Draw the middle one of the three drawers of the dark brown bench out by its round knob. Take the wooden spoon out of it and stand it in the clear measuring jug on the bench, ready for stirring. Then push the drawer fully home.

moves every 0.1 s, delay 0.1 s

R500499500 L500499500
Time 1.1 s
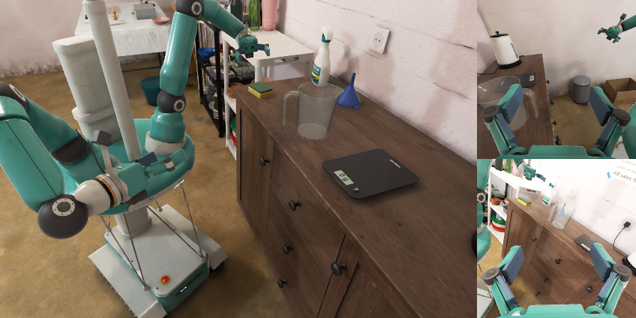C537 R459593384558507581575458450096e379563385 L512585523517507402402513484096e456547537

R500501500 L500501500
R500505500e500506500 L500505500e500506500
R499511501e500513500 L499511501e500513500
R499517501e500518500 L499516501e500519500
R500521500e500521499 L500521500e501521501
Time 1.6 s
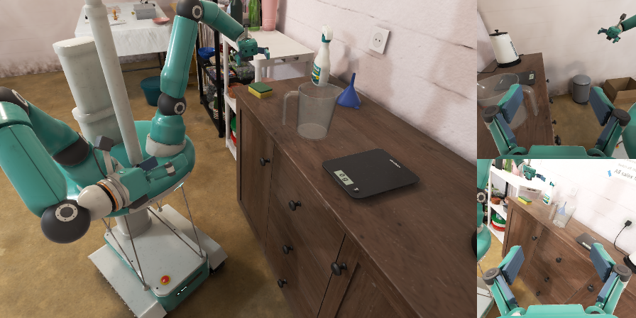C537 R459598384558507581575458450096e379568385 L512590523517507402402513484096e456552537

R500524500e501522498 L500525500e502522502
R500522500e500521499 L500522500e501521501
R499519500e500520500 L499519500e500520500
R499518500e500520500 L499518500e500520500
R500519500e500520500 L500519500e500520500
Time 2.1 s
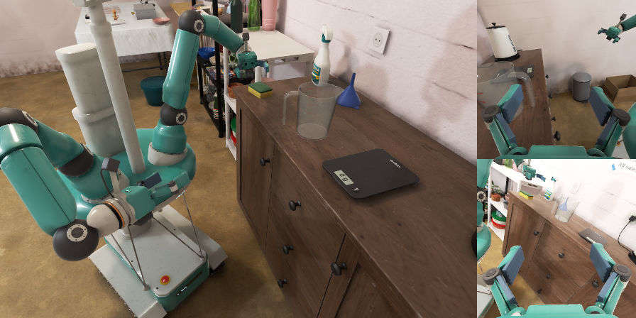C537 R459611384558507581575458450096e379579385 L512603523517507402402513484096e456563537

R500518500e500520500 L500518501e500520500
R500518500e500520500 L500519501e500520500
R499519501e500520500 L500519500e500520500
R500519501e500520500 L500519500e500520500
R500518500e500520500 L499518500e500520500
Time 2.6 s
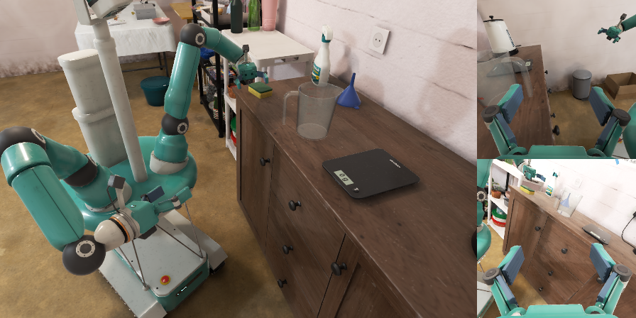C537 R459622384558507581575458450096e379590385 L512614523517507402402513484096e456574537

R500518500e500520500 L499519500e500520500
R500519500e500520500 L500519500e500520500
R500519500e500520500 L500518501e500520500
R499518500e500520500 L500518501e500520500
R499515500e499519501 L500516500e499520499
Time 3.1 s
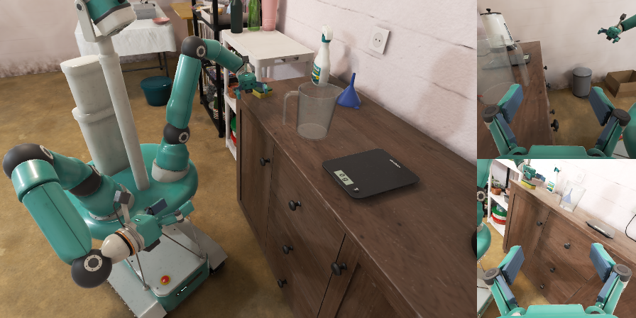C537 R459632384558507581575458450096e379601385 L512625523517507402402513484096e456585537

R500510500e499517502 L500511500e498517498
R500504501 Le498509498
hold
hold
hold
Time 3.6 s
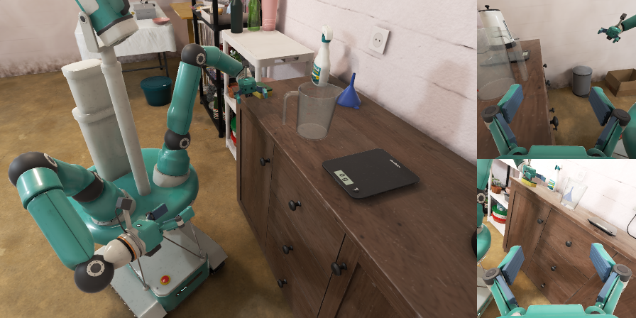C537 R459635384558507581575457450096e379605386 L512628523517507402402513484096e455590537

hold
R504508502498500500467
R509517505497501499500
R516528508495502499500
R520536511493502498500
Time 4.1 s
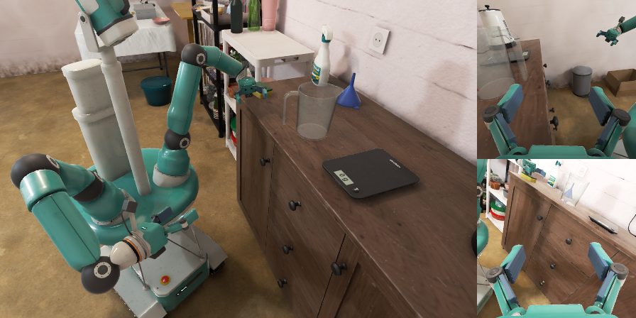C537 R463643386559510580574455451082e381607385 L512628523517507402402513484096e456590537

R523542513492502498500
R525545513491503498500
R525546513491503499500
R525546513491503499500
R525546514491503498500
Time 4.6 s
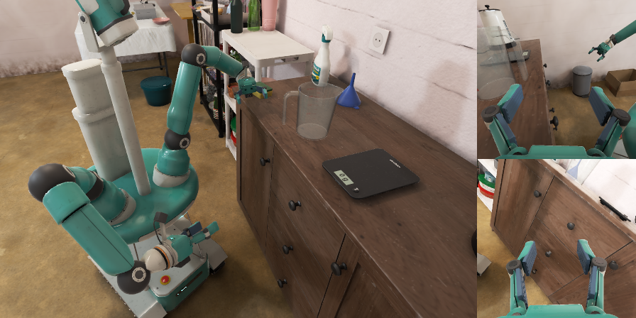C537 R476667393563520575571445455063e391613382 L512628523517507402402513484096e456590537

R524546514491503498500
R524545514491503499500
R525545514491503499500
R525545515491503499500
R525545515491503499500
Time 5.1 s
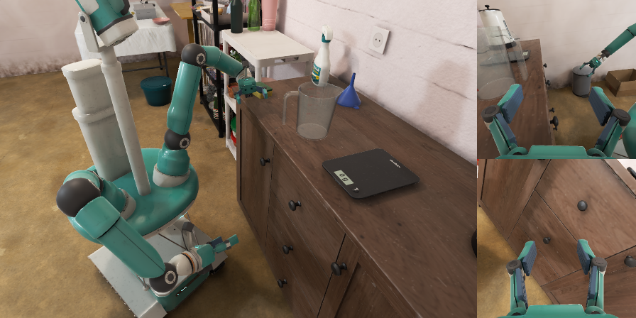C537 R490693400567530568567436462063e405623380 L512628523517507402402513484096e455590537

R526544515491503498500
R527544516491503498500
R527544517491503499500
R527542517492503499500
R529540518492503499500
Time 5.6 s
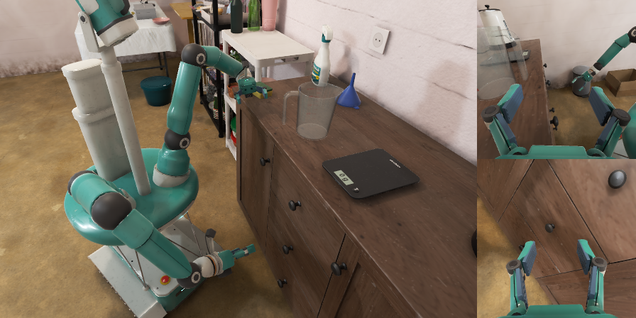C537 R505718409571538560564429470063e420638383 L512628523517507402402513484096e455590537

R531540519493503499500
R533537521494503499500
R534534521495502499500
R533528522497502499500
R531522521498502500500
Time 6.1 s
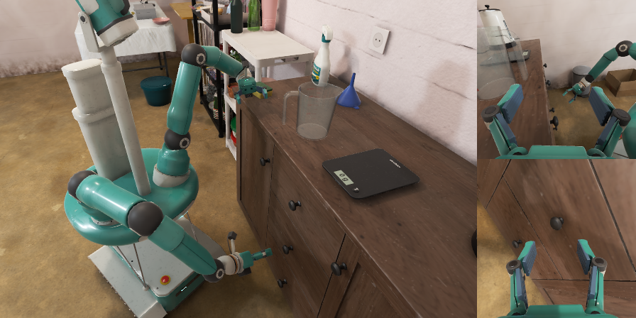C537 R522738421573543553562425476063e435656393 L512628523517507402402513484096e455590537

R524514516499501500500
R517507511
R509502505 L499499500
hold
hold
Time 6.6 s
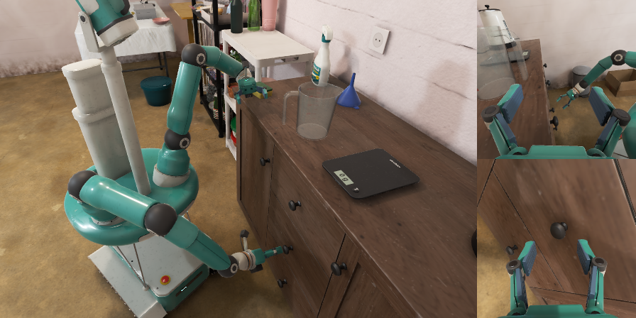C537 R530743426573544552562425476063e440663399 L512628523517507402402513484096e455590537

hold
hold
hold
R500498500
R500497500
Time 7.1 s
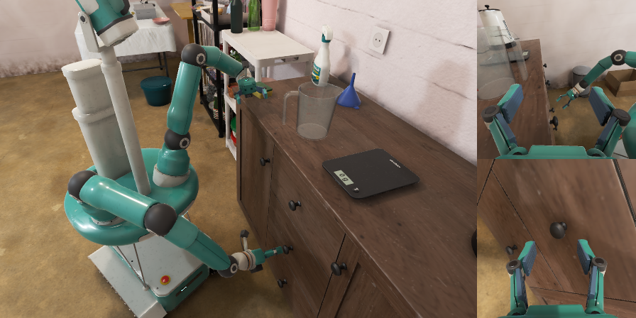C537 R530743426573544552562425476063e440663399 L512628523517507402402513484096e455590537

hold
hold
R500499500
hold
R503501502500500500488
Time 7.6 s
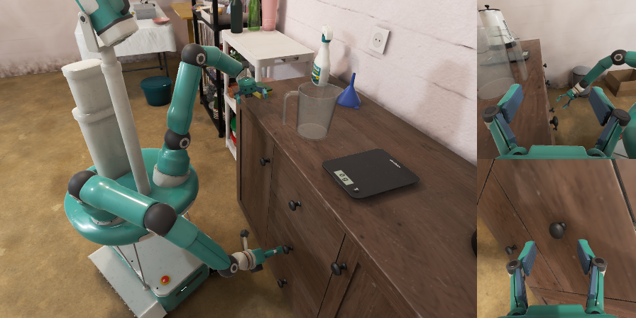C537 R530743426573544552562425476063e440663399 L512628523517507402402513484096e456590537

R509504506
R515509511
R521512514
R521512515
R518509512
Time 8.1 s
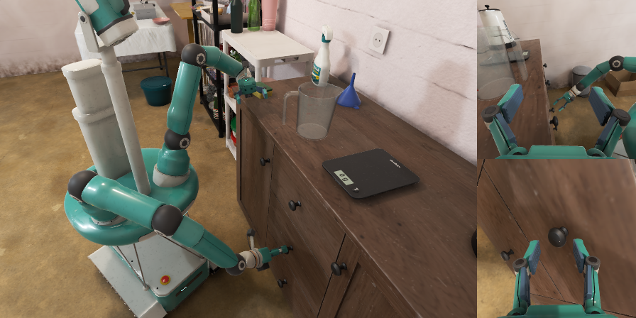C537 R538748431573544553562425476051e444673407 L512628523517507402402513484096e455590537

R514507509
R512506508
R510505507
R508504506
R505502504
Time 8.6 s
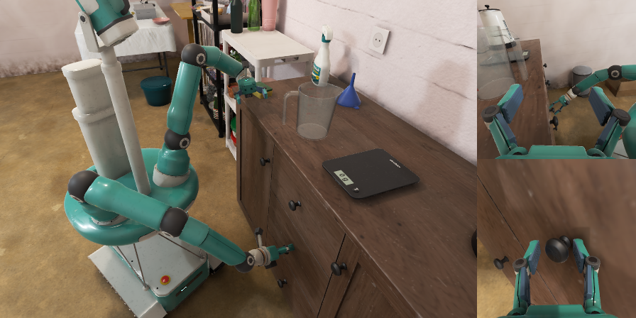C537 R545751435573543552562425476051e445683413 L512628523517507402402513484096e455590537

R503502504500500500460
R501502504500500500460
R500501503500500500460
R500498500499500500460
R500500500499500501490
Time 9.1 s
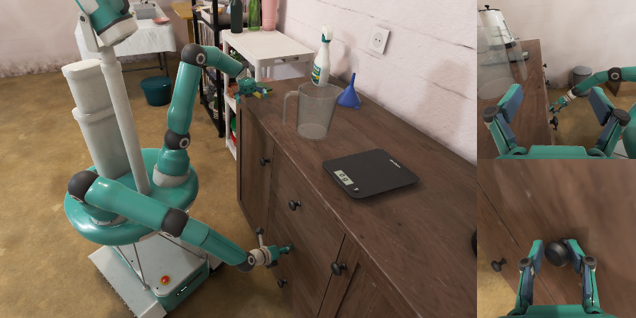C537 R545752436574543552561425475041e445684414 L512628523517507402402513484096e456590537

R500500501500500501490
R500500500500500501490 L500500499500500500460
R495501500 L501503493501498502460
R489503498 L501506486503496505460
R479503495 L499510477505494508460
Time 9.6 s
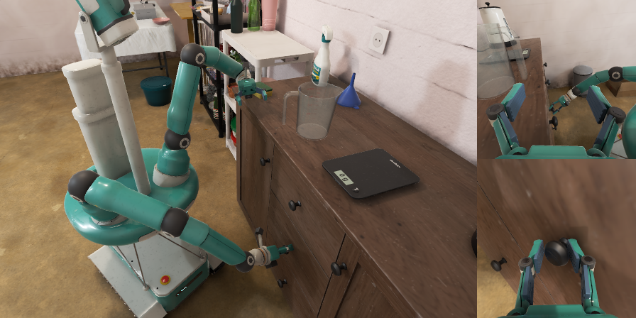C537 R544752436574542552560424476040e445682413 L512629520519509402402510481079e454589535

R471503492 L499514470506492510461
R461503488 L500518465507490511500
R454503486 L500520464508489512500
R450503484 L499521463509489513500
R450503484 L500522464509488514500
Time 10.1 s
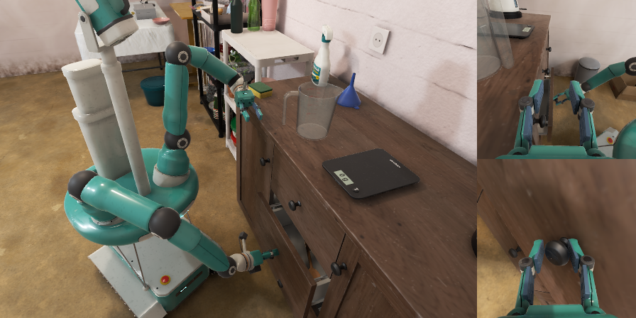C537 R524752429575542551560423476039e440668399 L512640501532528409407493465040e439585527

R450503484501499503490 L502523465508488513500
R450503484 L503524467508488513500
R450503484 L505526469508488513500
R450503484 L507527470507488513500
R450503484 L508529470507487512500
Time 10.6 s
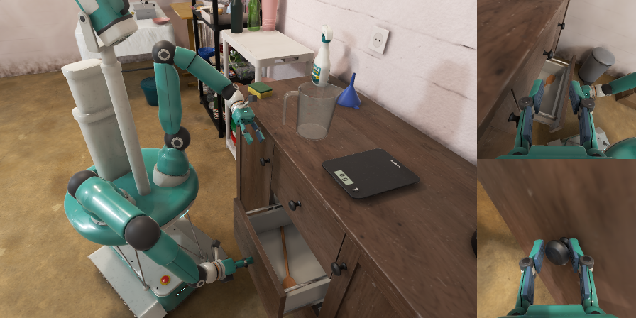C537 R499752420575543551560423477038e427660383 L514654483541549423420478444041e431586534

R450503484 L509529471508487512500
R450503484 L508529471508487512500
R451503484 L507531471507487511500
R452503485 L505533472507486510500
R456503486 L503533473507485510500
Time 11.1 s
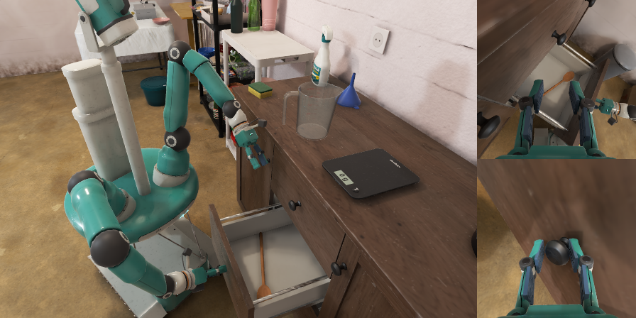C537 R473752411574543551560423477038e410658369 L518671467545567442442473423041e447588537

R466503490 L501531474507486509500
R476503493 L500529476506488507500
R487503497 L499522482503491505500
L499514488502494503500
R497504501 L500506495501497501500
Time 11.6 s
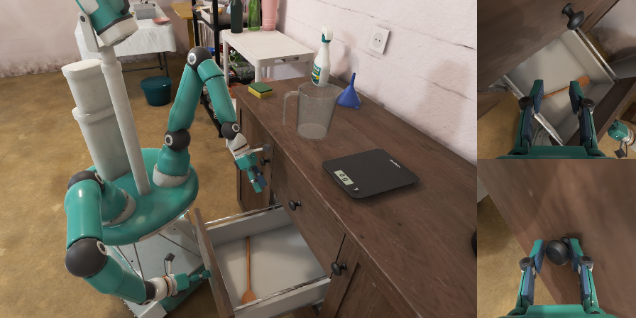C537 R463752407574543551560424477038e401658364 L518685457546578458461475411041e464590526

L500501498
L499499500500500500500
hold
L500500499
L500502498502502501500
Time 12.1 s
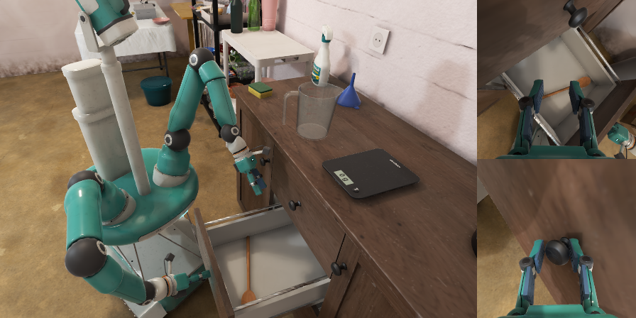C537 R463752407574543551560424477038e401658364 L517686456547578458462475411041e465590525

L499506497503506501500
L497511494505510500500
L496516493507512500500
L495519492508515500500
L495520492508516501500
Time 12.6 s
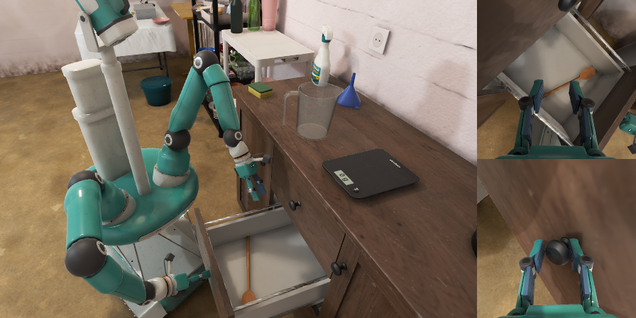C537 R463752407574543551560424477038e401658364 L516693453538583459446484417040e470592520

L494521492509516501500
L494522492508516500500
L494522491508517499500
L495523492508517500500
L495523492508516500500
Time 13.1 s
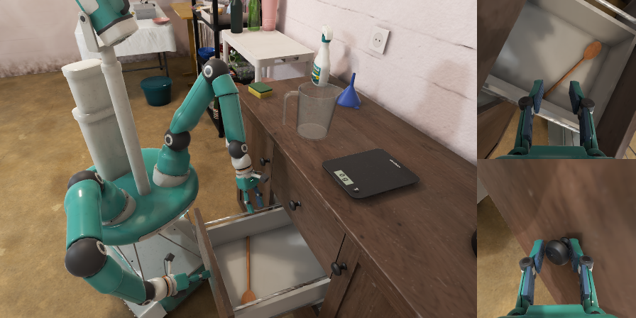C537 R463752407574543551560424477038e401658364 L513706449526589462423495436041e480597511

L494524493508516500500
L494525492508517499500
L494525493508517499500
L495526493508517500500
R498504501502500502500 L495527493508517500500
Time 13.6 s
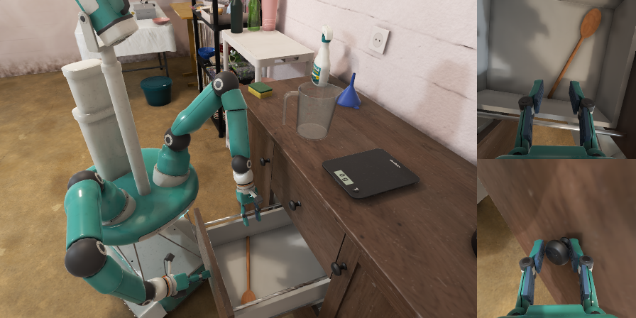C537 R463752407574543551560424477038e401658364 L509721445516594470407503463041e488605500

L495529492507517500500
L495531492507517500500
L495536493508517500500
L496540493507516500500
L497541494505512500500
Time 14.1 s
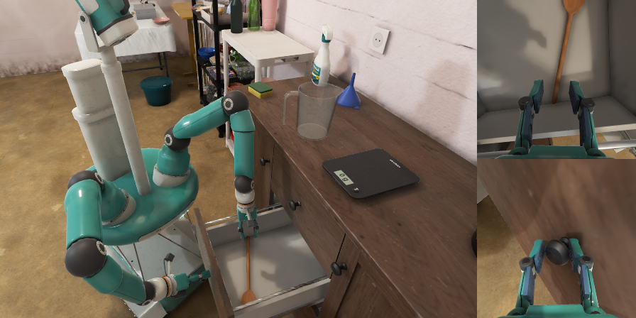C537 R463752407574543551560424477038e401658364 L507740441507598480400506494041e497619486

L498539496503508499500
L500530498502504499500
L501520499
L501509499
hold
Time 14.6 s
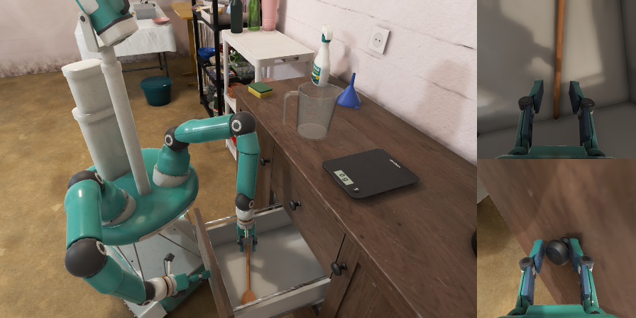C537 R463752407574543552560424477038e401658364 L506755440507598483400507502041e502632480

hold
hold
hold
hold
L500498500
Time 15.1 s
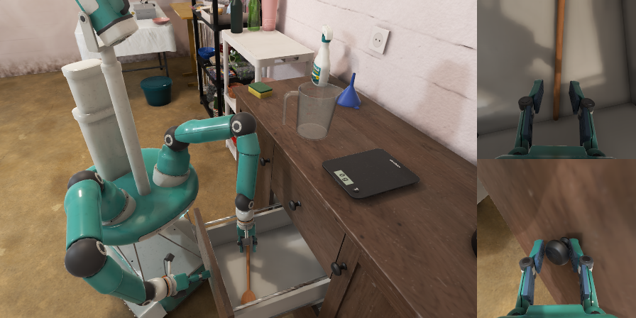C537 R463752407574543552560424477038e401658364 L506755440507598483400507502041e502632480

hold
hold
hold
L500508499
L500517499
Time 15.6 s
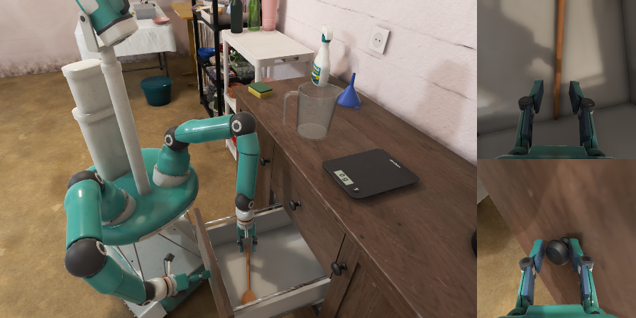C537 R463752407574543552560424477038e401658364 L506756440507598482400507502040e502633479

L501523500
L501524500
L501521499
L501516499
L500511499
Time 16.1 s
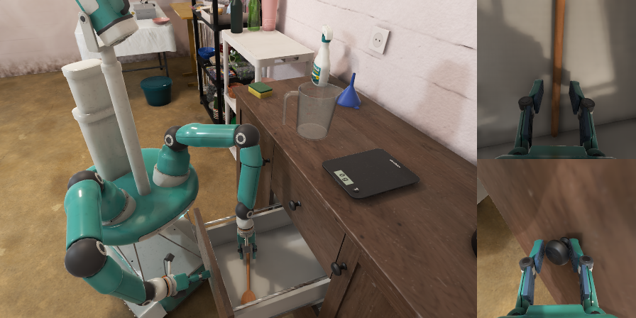C537 R463752407574543552560424477038e401658364 L507768439507598483400507502041e505644476

L500509500
L500505500
hold
L501501500500500500460
hold
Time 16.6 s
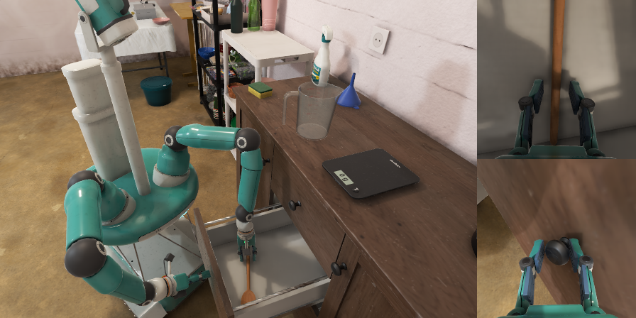C537 R463752407574543552560424477038e401658364 L506770439506598482400507502041e506646476

hold
hold
L502501499
hold
hold
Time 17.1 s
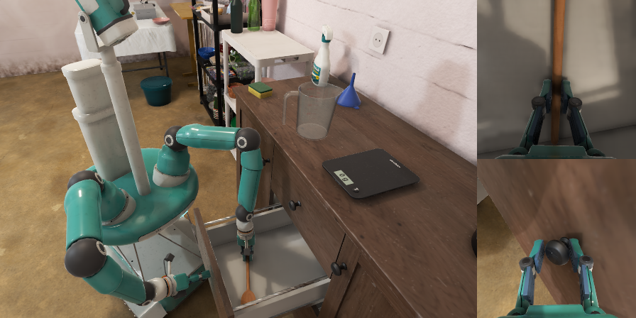C537 R463752407574543552560424477038e401658364 L506770440506598483400507502013e506646476

hold
hold
hold
L502492496
L503484494500502499500
L504477496501506498500
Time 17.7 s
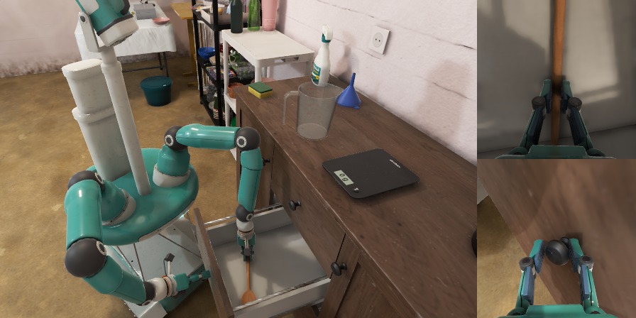C537 R463752407574543552560424477038e401658364 L507767438507598483400507503013e505643476

L507473499502509496500
L511467501503512494500
L515461502504514492500
L516454503506514491500
L516450503507512490500
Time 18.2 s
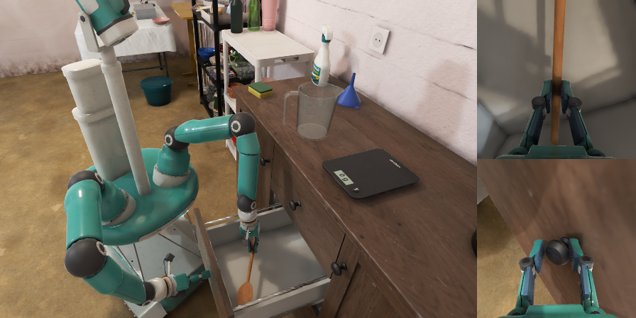C537 R463752407574543552560424477038e401658364 L513748439516598487405519526013e499627480

L513447505507509489500
L510446506507506489500
L506446507507503490500
L503446508507501491500
L501446509507500491500
